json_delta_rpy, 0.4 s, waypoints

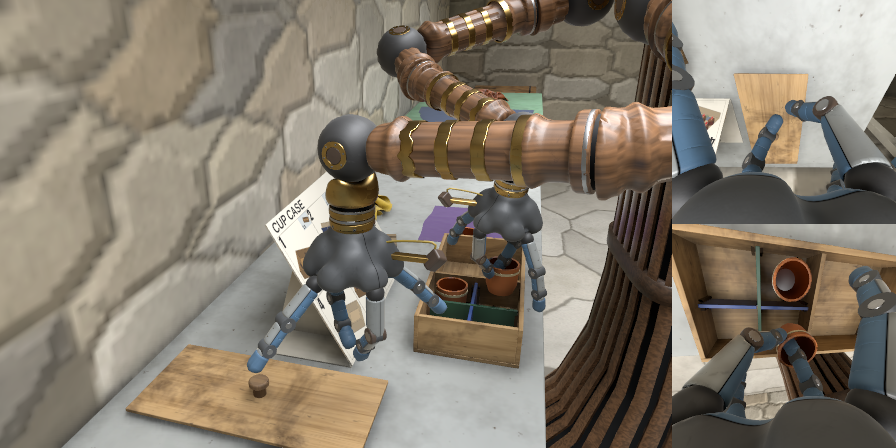R 292 209 124, 8 -21 -97, -76 -65 8, 0, tips 0 -7 178, 115 0 177, 0 9 179, -115 0 177. L 516 554 168, 0 0 -100, -59 81 0, 13, tips 0 16 179, 146 0 158, 0 -16 179, -145 0 158. Base. Camera 420 1217 624, 16 -91 -38, -99 -16 -3

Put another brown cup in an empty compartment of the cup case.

{"right": {"position": {"x": -1.0, "y": -0.6, "z": -44.1}, "rotation": {"roll": -0.2, "pitch": 0.6, "yaw": 0.0}, "thumb": {"thumb_x": 0.0, "thumb_y": 25.2, "thumb_z": -17.8}, "index": {"index_x": 0.1, "index_y": 0.0, "index_z": -0.1}, "middle": {"middle_x": 0.1, "middle_y": -37.0, "middle_z": -28.5}, "ring": {"ring_x": -0.8, "ring_y": 0.0, "ring_z": -0.1}}, "left": {"position": {"x": -0.7, "y": -0.2, "z": -0.3}, "thumb": {"thumb_x": 0.0, "thumb_y": -0.5, "thumb_z": -0.6}, "index": {"index_x": 0.3, "index_y": 0.0, "index_z": 0.5}, "middle": {"middle_x": 0.0, "middle_y": -0.6, "middle_z": -0.9}, "ring": {"ring_x": -0.3, "ring_y": 0.0, "ring_z": 0.5}}}
